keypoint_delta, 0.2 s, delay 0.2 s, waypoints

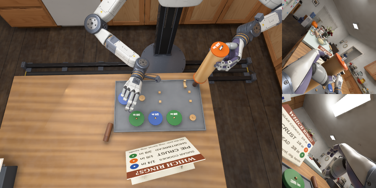R -58 755 221, -39 41 -83, 6 -88 -46, 54, tips 15 14 124, 24 83 125, 6 82 125, -10 40 65, -21 39 59. L 294 594 382, -98 0 -19, -19 0 98, 52, tips 16 -14 124, 24 -81 125, 7 -81 125, -10 -43 56, -22 -42 51. Base. Camera 880, 0 94 35, 100 0 0

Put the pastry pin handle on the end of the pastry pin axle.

R467496463521523517477536521t500499500i500498500m500500500r500500500l500500501 L500501499503500487498500514t502460488i498520496m499521494r501501500l501501500 B500500499
